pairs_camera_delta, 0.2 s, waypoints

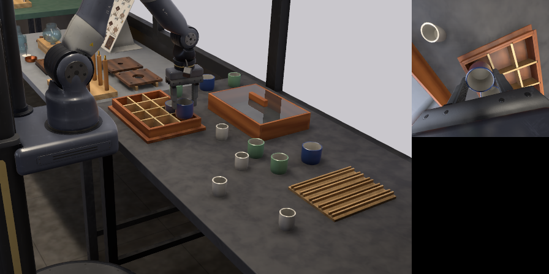R -70 -108 1815, -2 90 44, -91 17 -38, 58. Base. Camera 790, 3 -90 -44

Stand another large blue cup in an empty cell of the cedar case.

position x=-1 y=+18 z=+8 grip=-10 | base forward=+0 left=+0 turn_left=+0.0
